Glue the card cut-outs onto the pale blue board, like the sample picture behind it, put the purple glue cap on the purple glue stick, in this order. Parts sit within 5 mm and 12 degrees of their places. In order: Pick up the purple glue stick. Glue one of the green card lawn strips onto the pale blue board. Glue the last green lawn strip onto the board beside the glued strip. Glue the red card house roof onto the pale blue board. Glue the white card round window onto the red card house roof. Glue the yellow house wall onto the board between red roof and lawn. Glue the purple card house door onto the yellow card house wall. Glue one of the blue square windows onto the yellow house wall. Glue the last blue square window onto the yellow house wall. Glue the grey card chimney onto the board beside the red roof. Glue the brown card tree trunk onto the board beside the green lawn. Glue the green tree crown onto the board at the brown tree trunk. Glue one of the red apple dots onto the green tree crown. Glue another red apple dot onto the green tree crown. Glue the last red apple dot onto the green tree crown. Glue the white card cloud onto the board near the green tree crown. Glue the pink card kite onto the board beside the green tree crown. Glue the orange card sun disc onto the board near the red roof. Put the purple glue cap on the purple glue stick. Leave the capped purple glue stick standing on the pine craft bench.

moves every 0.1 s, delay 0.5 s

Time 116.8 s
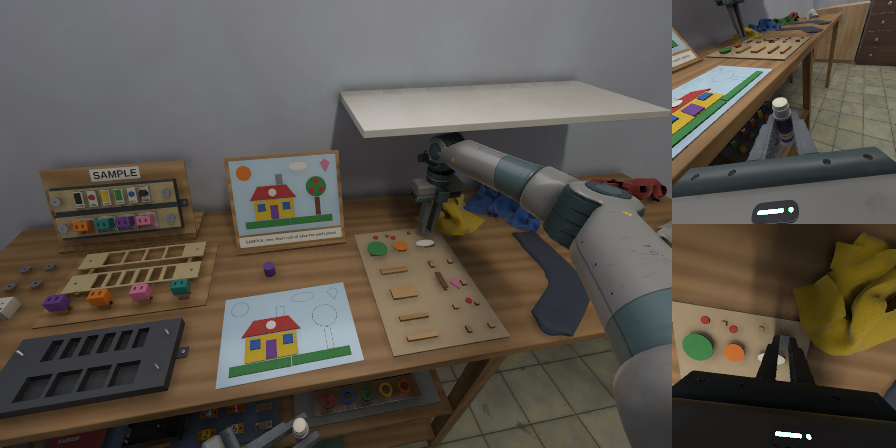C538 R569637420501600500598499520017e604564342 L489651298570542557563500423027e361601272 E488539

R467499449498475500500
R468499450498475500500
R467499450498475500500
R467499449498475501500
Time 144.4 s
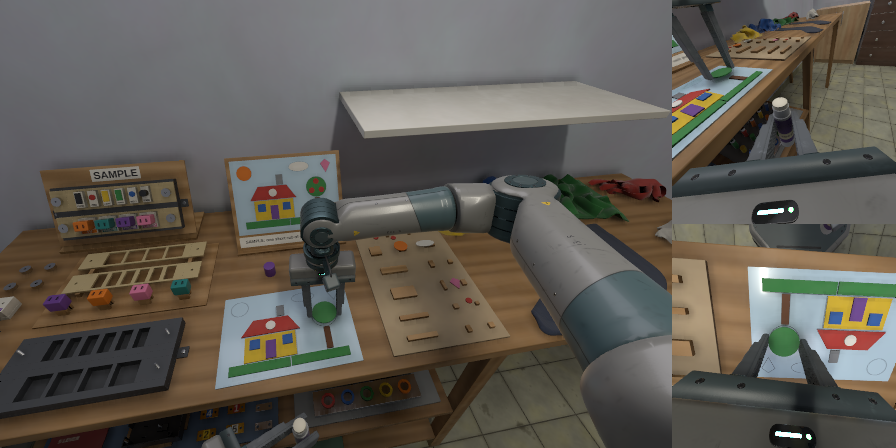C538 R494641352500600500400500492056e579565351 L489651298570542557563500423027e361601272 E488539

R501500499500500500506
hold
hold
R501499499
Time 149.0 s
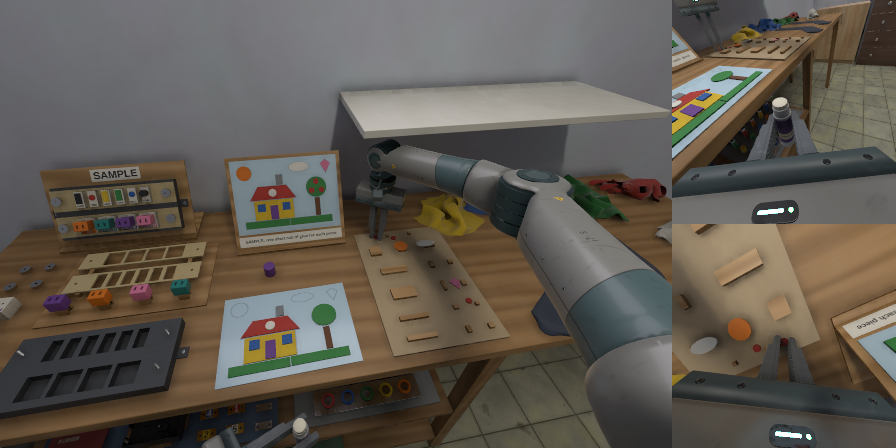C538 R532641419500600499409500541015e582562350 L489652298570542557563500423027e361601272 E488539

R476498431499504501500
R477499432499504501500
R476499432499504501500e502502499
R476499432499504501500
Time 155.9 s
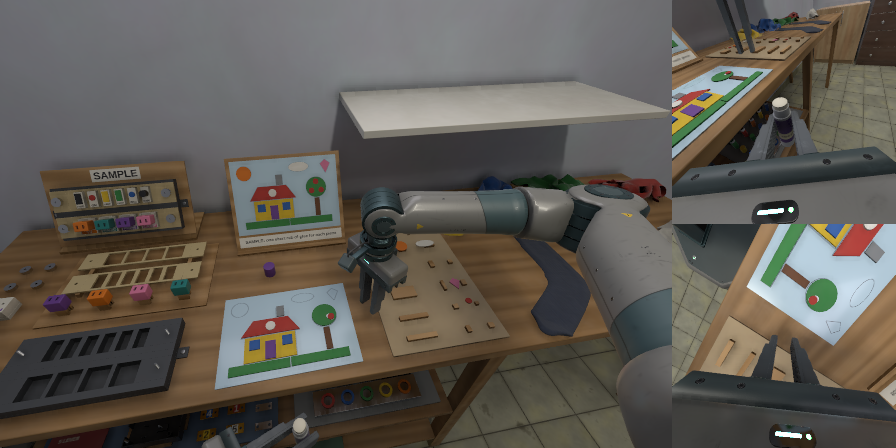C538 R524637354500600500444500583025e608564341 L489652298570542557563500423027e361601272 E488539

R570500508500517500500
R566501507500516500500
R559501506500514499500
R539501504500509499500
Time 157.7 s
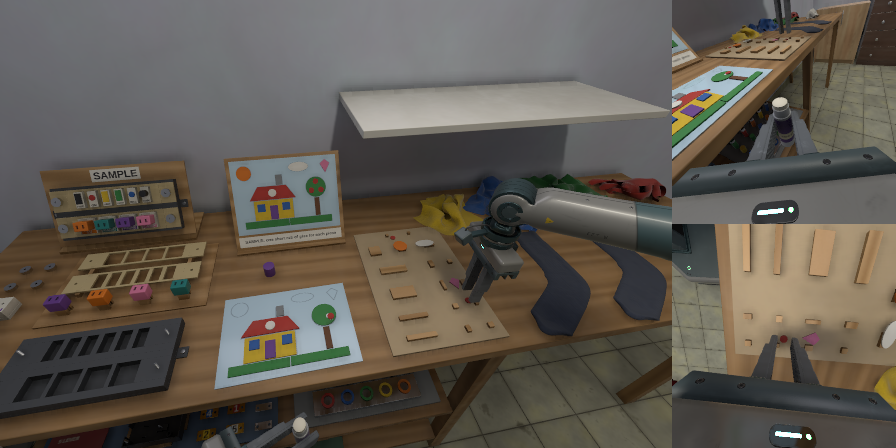C538 R582637361500600500490500599025e646558307 L489652298570542557563500423027e361601273 E488539

R500512499
R500505499
hold
hold
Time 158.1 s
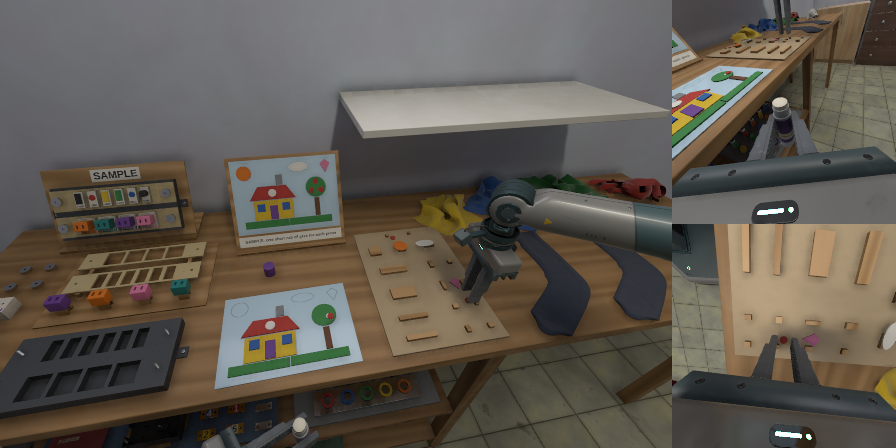C538 R582638361500600500490500599025e646558307 L489651298570542557563500423027e361601273 E488539

R499499499500500500492
hold
R499499499500500500493
hold
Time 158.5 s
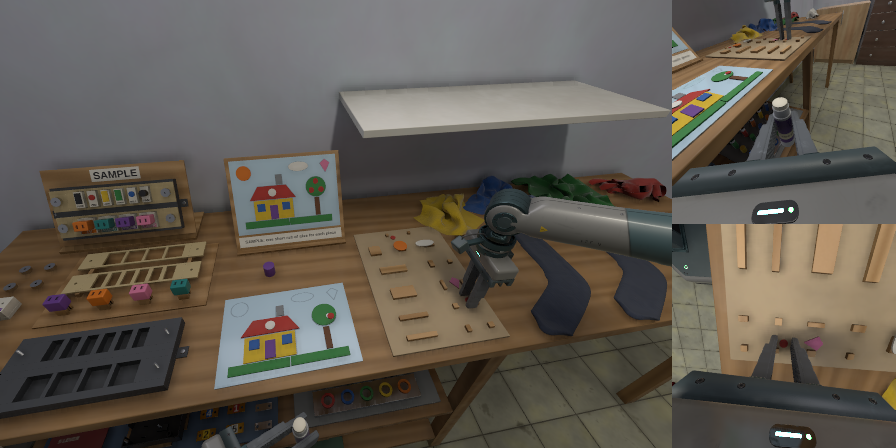C538 R582642361500600500490500599025e646558308 L489651298570542557563500423027e361600273 E488539

R499497499
R499489498
R495480496501500500494
R480479485501501500500
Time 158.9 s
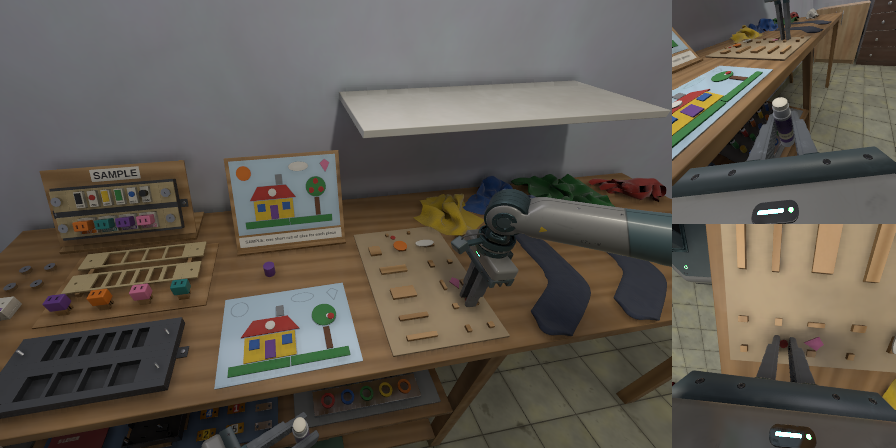C538 R582642361500600499490501599015e646559308 L489651298570542557563500423027e361601273 E488539

R463484473500502500500
R450490464500503500500
R445494461499504500500
R444496460500504500500e475508529
R443497460500504500500e471508533
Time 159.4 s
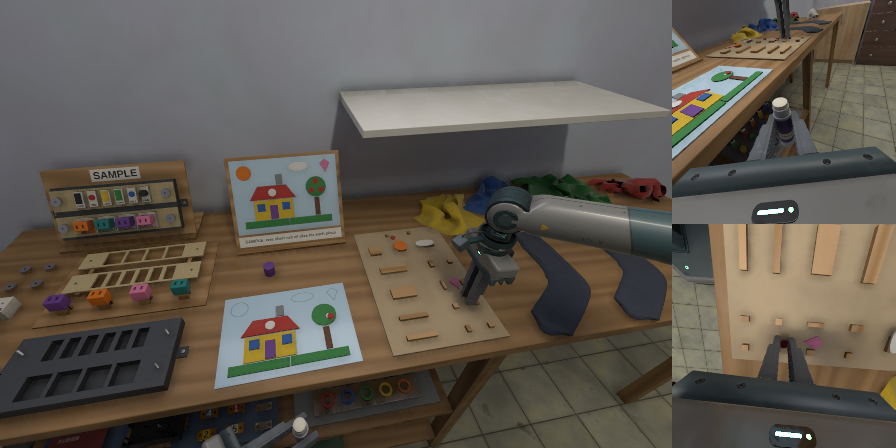C538 R581640361500600500490500599014e646558307 L489651298570542557563500423027e361600273 E488539

R443498459500503501500e465509535
R444498459500503501500
R444499459501504501500
R444499460501504500500
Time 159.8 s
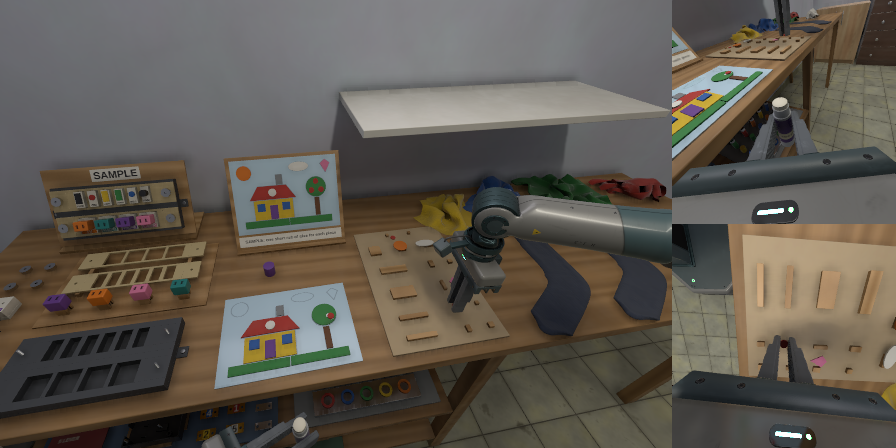C538 R567636351500600501493500600014e642559312 L489651298570542557563500423027e361601273 E488539

R444499460501504500500
R444499460501503500500e432516539
R444500459501503500500e427515537
R443500460501504500500
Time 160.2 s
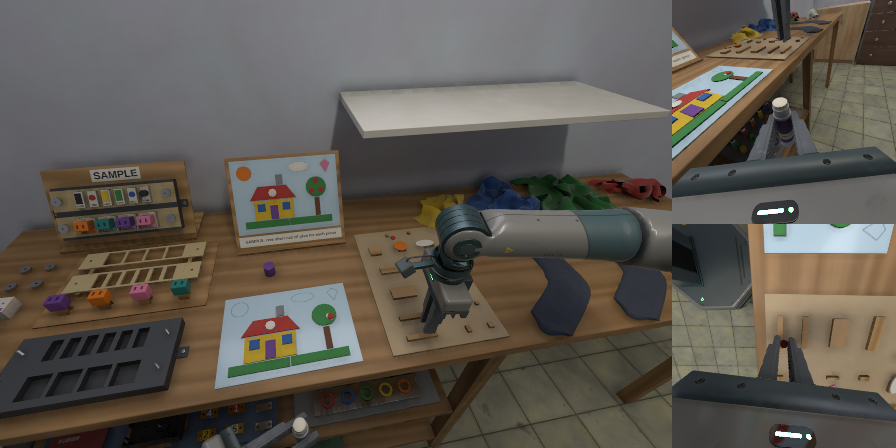C538 R548635338500600501497499600014e631562324 L489651298570542557563500423027e361601273 E488539

R444499460501504500500
R444499460501504501500
R444499459501504501500e412514515
R444499460501504501500e410499512
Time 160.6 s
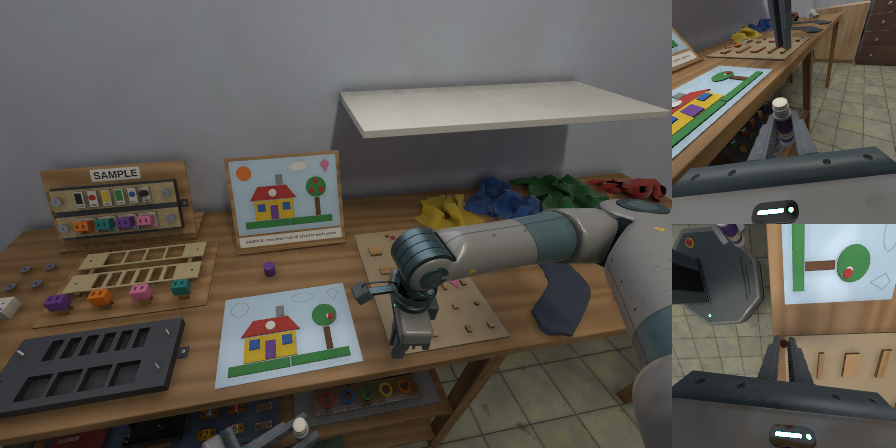C538 R529635325500600503502497600014e612568338 L489652298570542557563500423027e361601273 E488539

R445499460501503500500e410494507
R449500463501503500500e418498500
R462505471
R477509482501502501500
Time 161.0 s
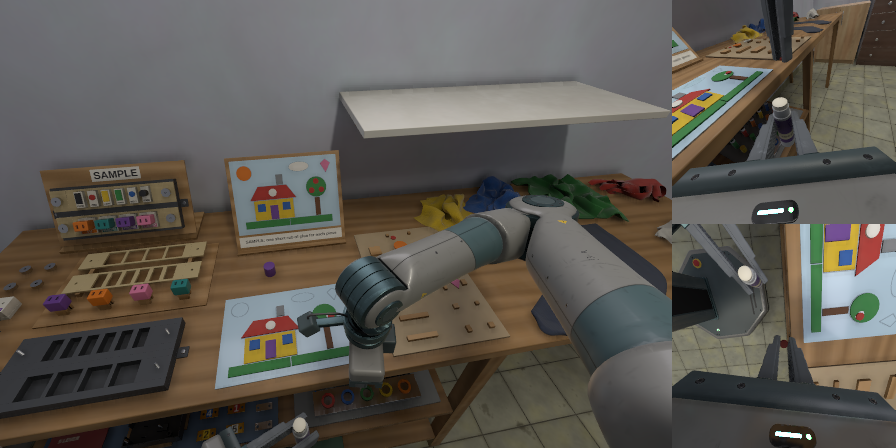C538 R510635312501600504506496600014e584574348 L489651298570542557563500423027e361601273 E488539

R490508492
hold
R500501499
hold
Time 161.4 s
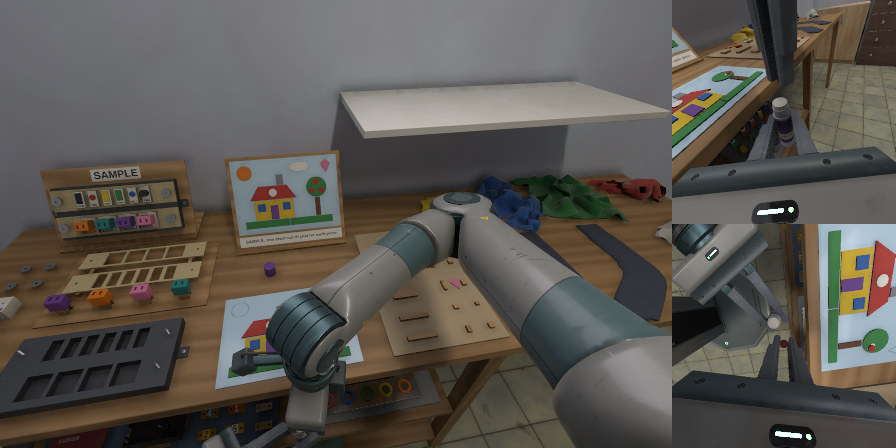C538 R491635299501600505510494599014e553574351 L489652298570542557563500423027e362601273 E488539

hold
R501500502498500500500
R502500504496500501500
R502499507495500501500
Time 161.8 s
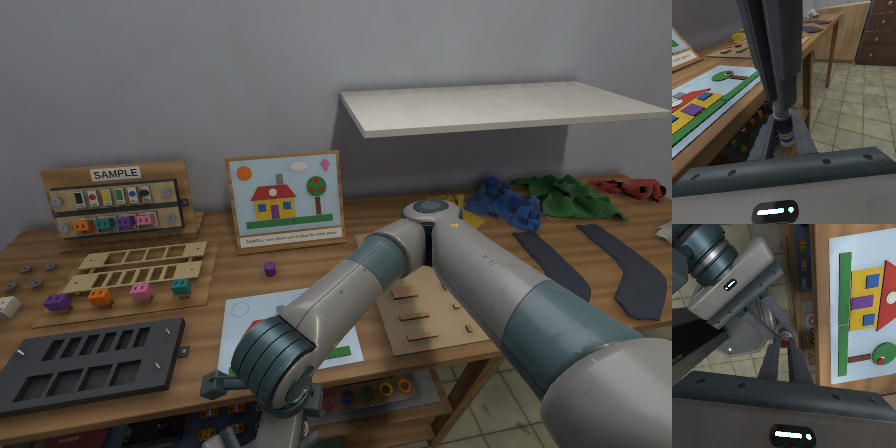C538 R485638294501600506512494599014e544577350 L489651298570542557563500423027e361601273 E488539

R502498508496500501500
R503494513
R504490520499501500500
R505490536
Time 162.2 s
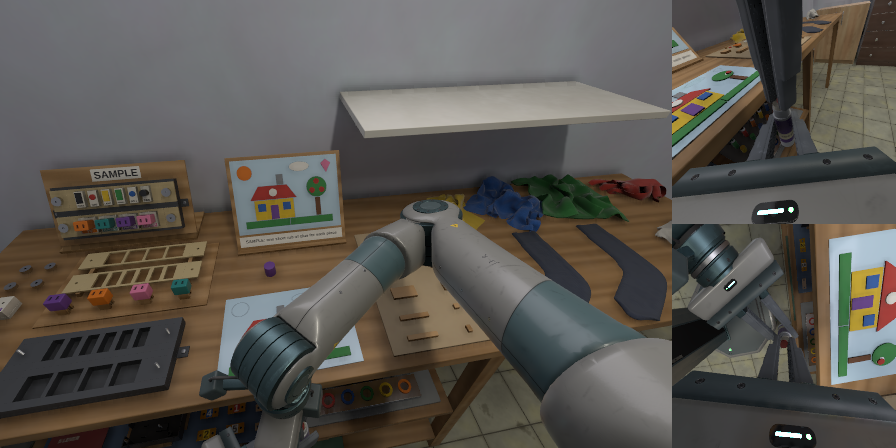C538 R485638294501600506512494599014e544577350 L489652298570542558563500423027e361601273 E488539

R507494552499503500500
R509499563500503500500
R510502568500504501500
R509504568501504501500
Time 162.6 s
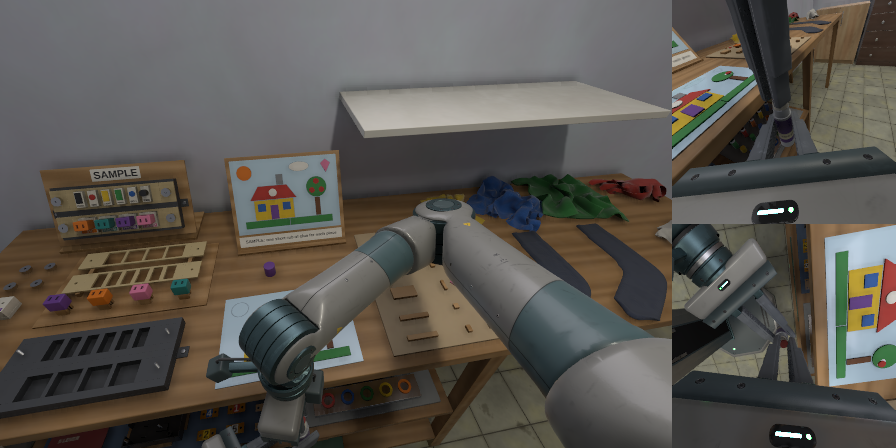C538 R485637297500600501512499599014e550576350 L489651298570542557563500423027e361601273 E488539

R509506568501504500500e532491499
R509507568501504500500e525493498
R509508567501504500500e519495498
R508508563501504501500e515498498
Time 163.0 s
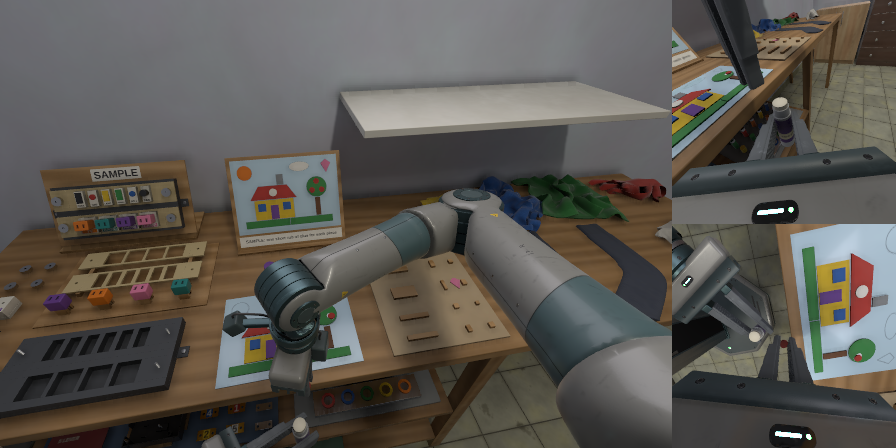C538 R487635312500600499514501599014e562572352 L489651298570542557563500423027e361601273 E488539

R507508556e509498499
R505505537501502500500
R503502518
hold
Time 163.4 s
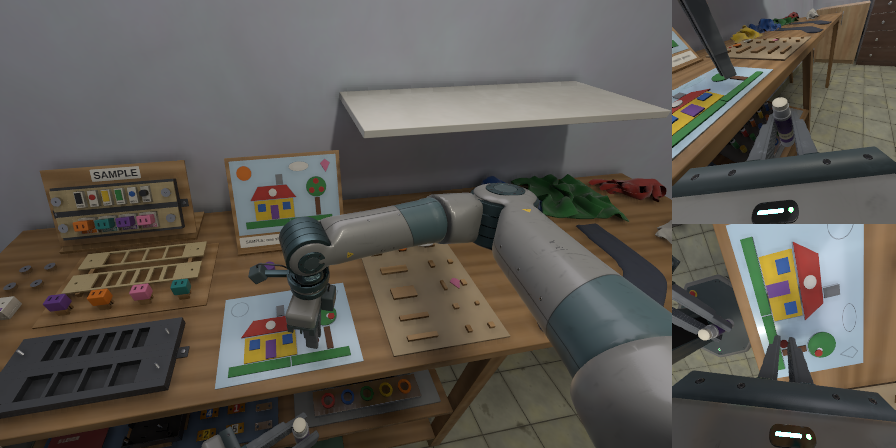C538 R490637336500600499519501598014e573569351 L489651298570542557563500423027e361601273 E488539

hold
hold
hold
hold
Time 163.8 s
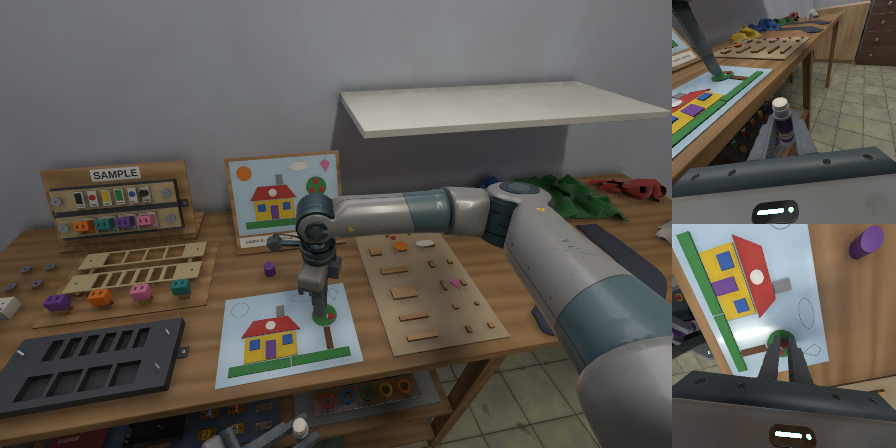C538 R492640355500600499522501597014e577568351 L489652298570542557563500423027e361601272 E488539

R501499500
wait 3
R501502498
R501505498
R502507498500501500500
R501506499
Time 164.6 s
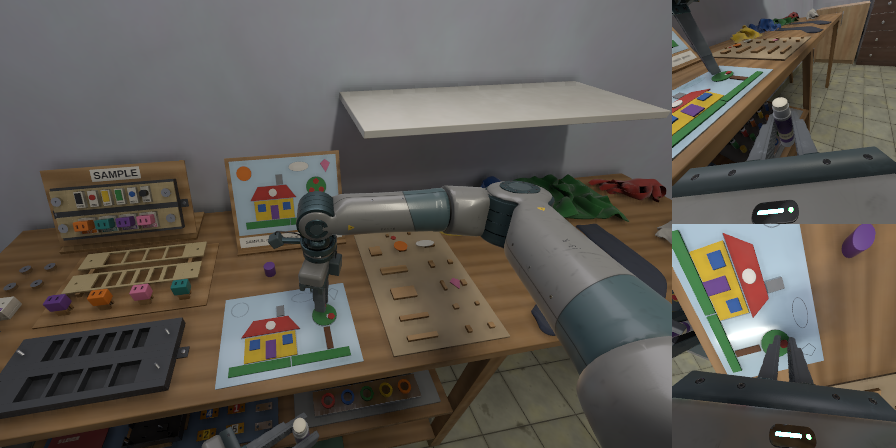C538 R493640357500600500523500597014e577568351 L489652298570542557563500423027e361601272 E488539

hold
hold
hold
R501500499500500500510
R501500499500500500506
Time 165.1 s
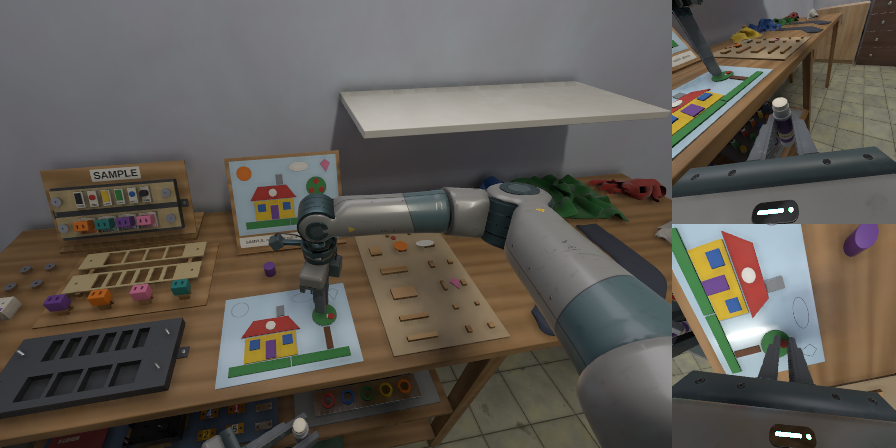C538 R493642356500600500523500597014e577569351 L489652298570542557563500423027e361601272 E488539

hold
hold
R501498499
R502489501
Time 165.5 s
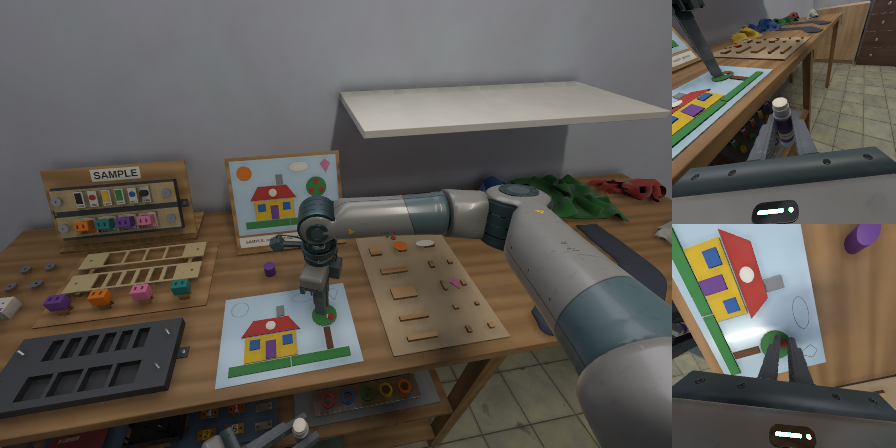C538 R493643356500600500524500597014e577569350 L489652298570542557563500423027e361601272 E488539

R506480506
R518479521500503501500
R531486536500505501500
R541493548500507500500
R545496552500507500504
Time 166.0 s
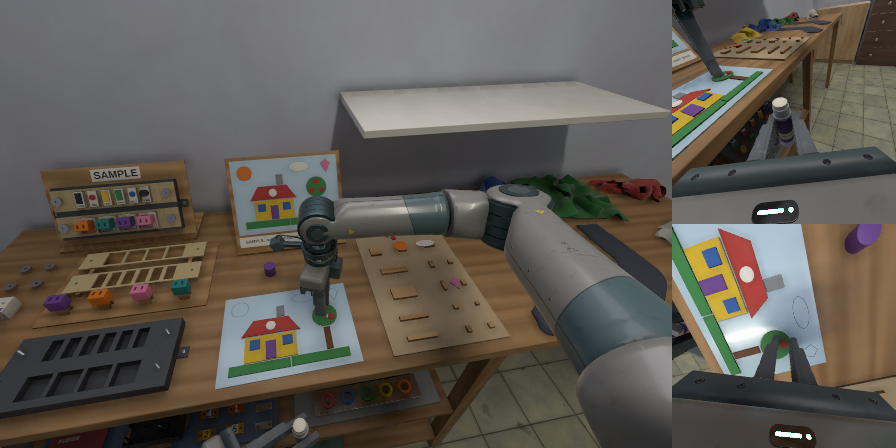C538 R493643356500600500524500597020e577569350 L489652298570542557563500423027e361601272 E488539

R546497553501507500500
R545496553501507500500
R545497553501507500500
R545497553501507500500
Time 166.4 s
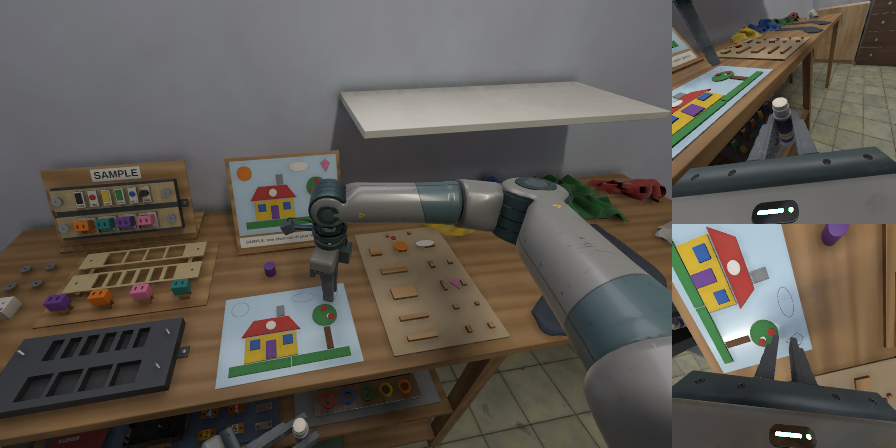C538 R500637364500600500527501596020e582566350 L489652298570542557563500423027e361601273 E488539

R545499553501507500500
R546499553501507500500
R545501553501507499500
R544502552501507499500
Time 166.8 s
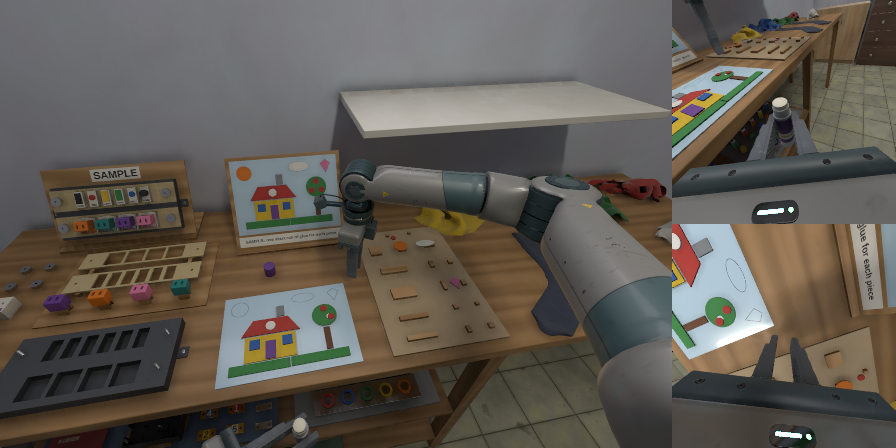C538 R515636382500600499535501594024e592564348 L489652298570542557563500423027e361601272 E488539

R541503549501506499500
R536502543501506500500
R524501528
R513500514
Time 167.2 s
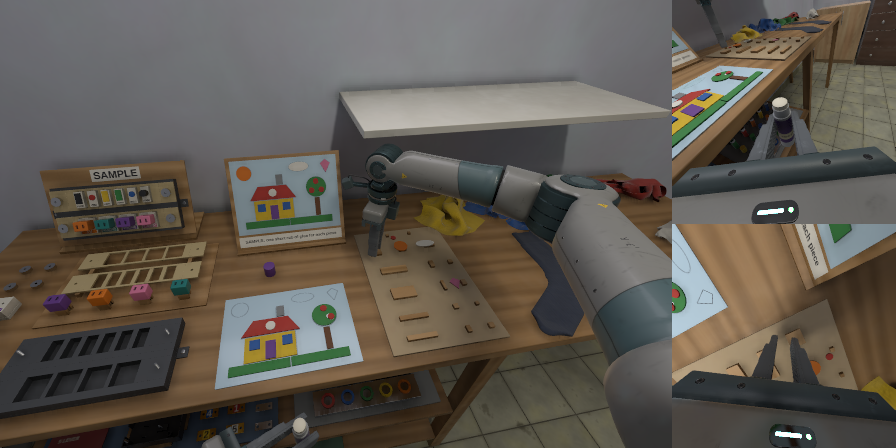C538 R530636401499600499543501590024e596563346 L489652298570542557563500423027e361601272 E488539

hold
hold
hold
hold
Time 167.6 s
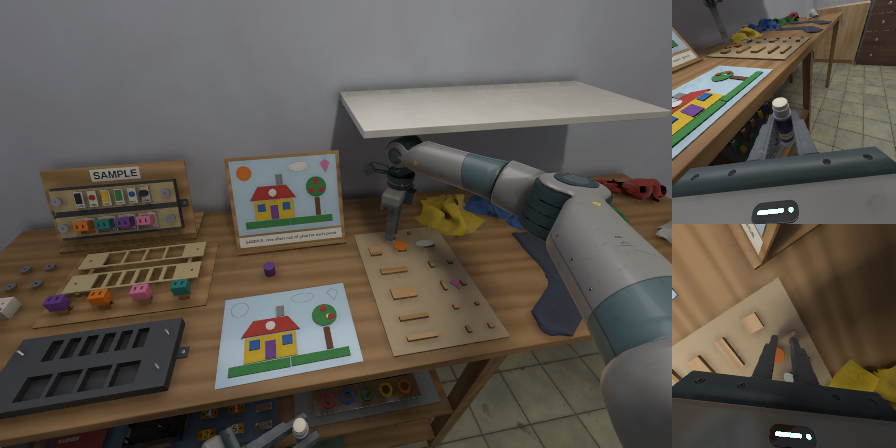C538 R544637417499600499550501587024e593562347 L489652298570542557563500423027e361601272 E488539

hold
R499499499
R499498499
hold
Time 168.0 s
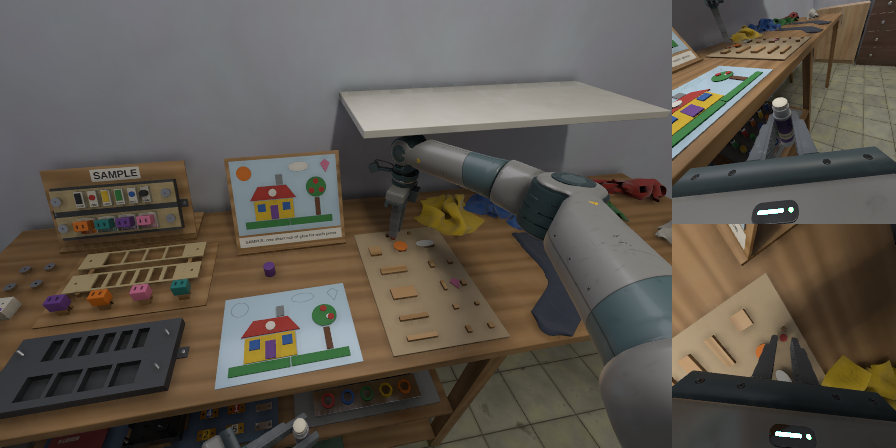C538 R546637419500600500550500586024e593562347 L489651298570542557563500423027e361601272 E488539

hold
hold
R499507499
R499514499
R499516498
R499511499
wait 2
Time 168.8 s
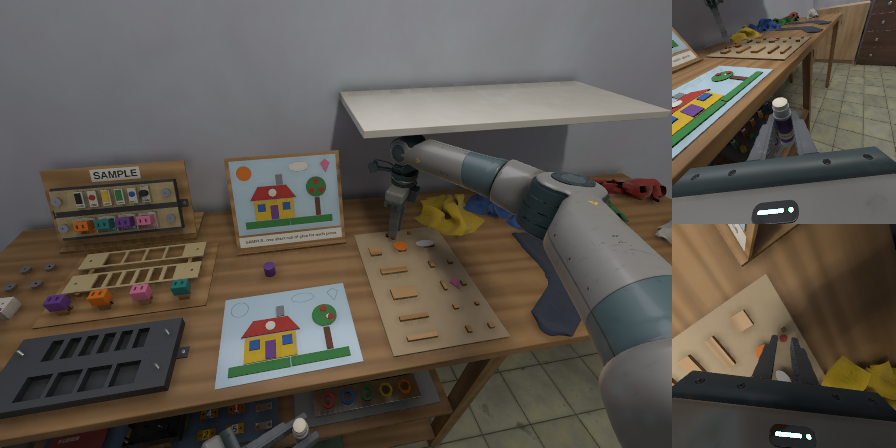C538 R546637419500600500550500586024e592562347 L489652298570542557563500423027e361601272 E488539

hold
R500499498500500500492
hold
R501499499500500500493
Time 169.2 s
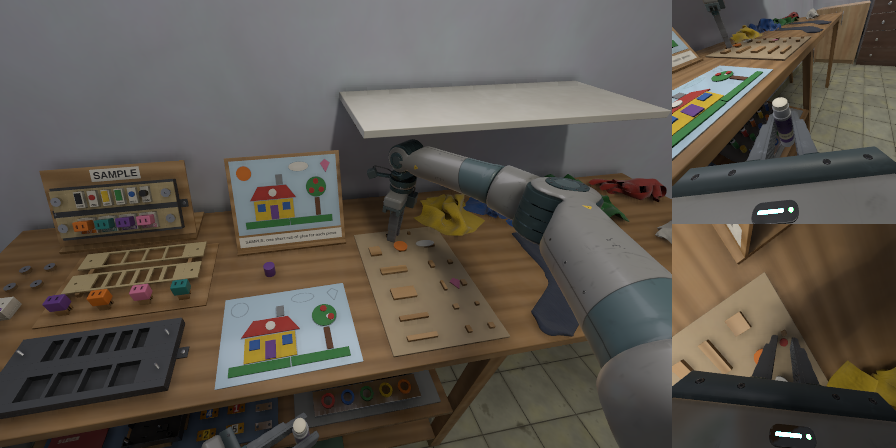C538 R545642419500600500550500586024e591564347 L489652298570542557563500423027e361601272 E488539

R501499499
hold
hold
R499494498500500500494
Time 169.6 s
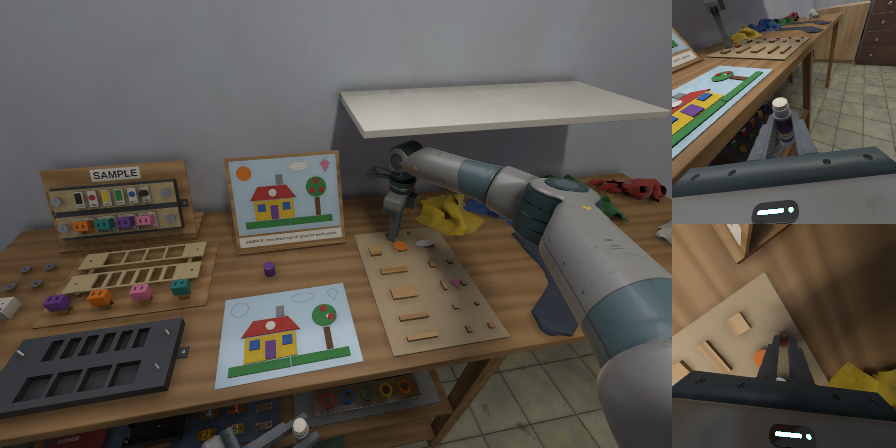C538 R545643419500600500550500586016e591565347 L489652298570542557563500423027e361601272 E488539

R499484496
R493479484500497500500
R484481464500492500500
R476488447500488500500
R472492437500487500500e522496492
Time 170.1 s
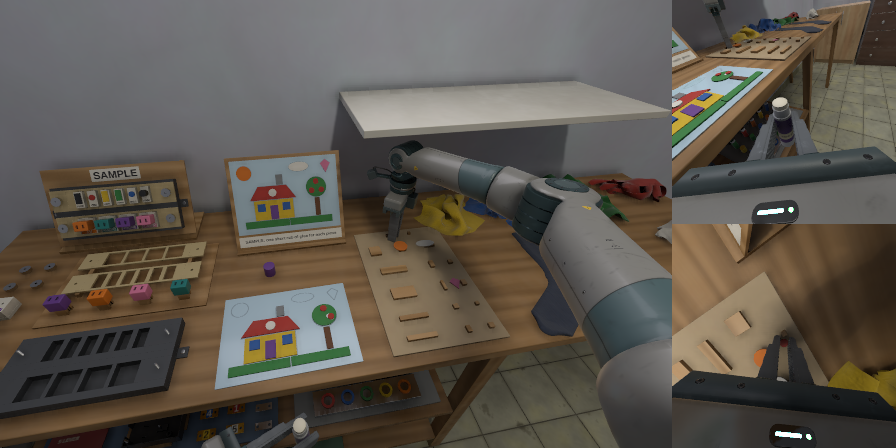C538 R545643419500600500550500586015e591565347 L489652298570542557563500423027e361601272 E488539

R470494433499486500500
R469496432499486500500
R469498432499486500500
R469499432499485500500
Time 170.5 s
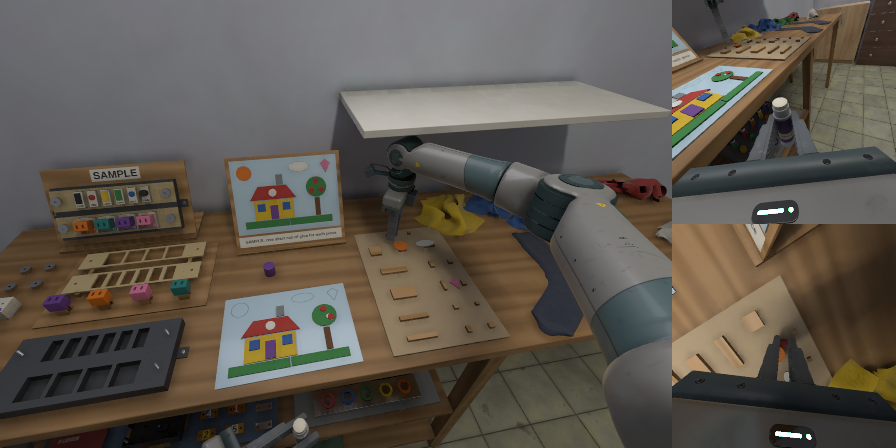C538 R542637412500600501546499589015e595563346 L489652298570542557563500423027e361601272 E488539

R469499433500485501500
R469499433500485501500
R469499433500485501500
R469499433500485500500
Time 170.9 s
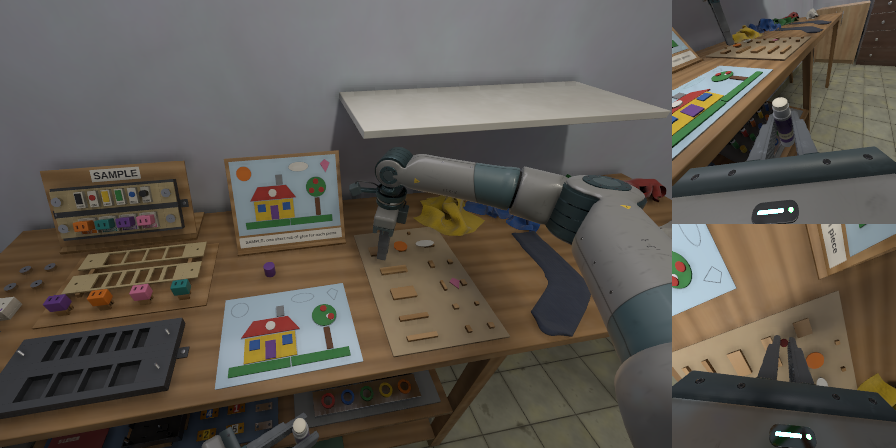C538 R532635391500600501531499595015e602561344 L489652298570542557563500423027e361601272 E488539

R469500433500486500500
R469500433500486500500e472505510
R469500433501486500500
R469499433501485500500
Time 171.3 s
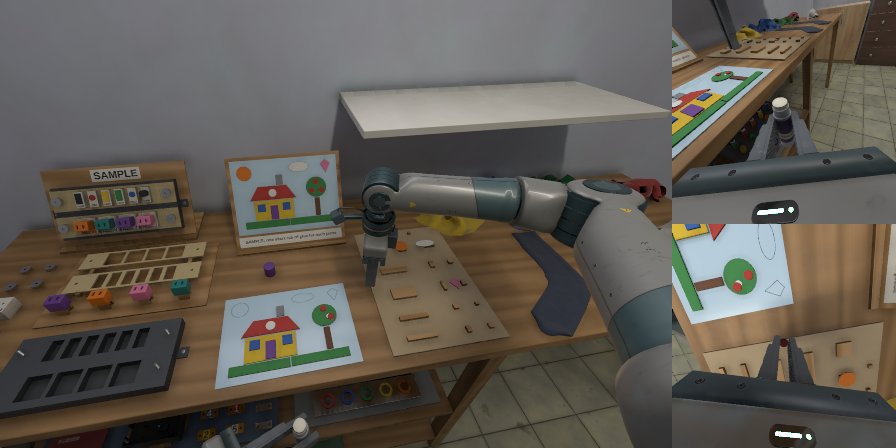C538 R521635369500600502514498599015e603563343 L489652298570542557563500423027e361601272 E488539

R470499433501485500500
R470499434500485500500
R470499434500486500500
R469499434500486500500
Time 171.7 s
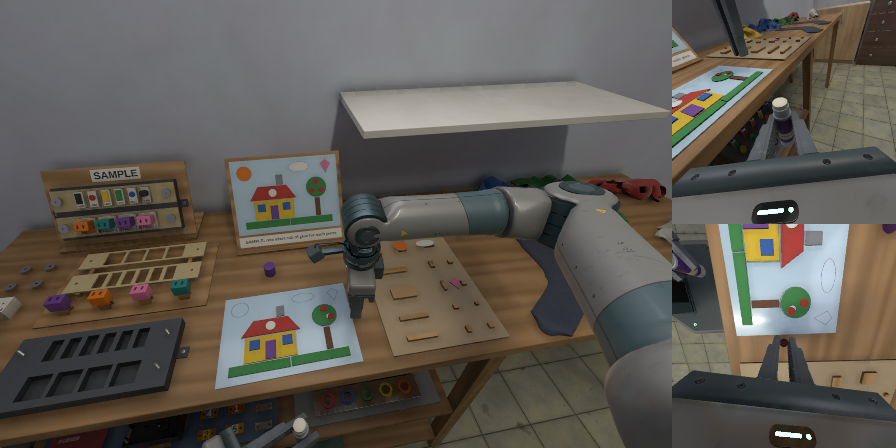C538 R511636346499600503497497600015e597565345 L489652298570542557563500423027e361601272 E488539

R469500434501486500500e430511505
R470500434501486500500e427510502
R475503444501488500500
R483507460500491500500
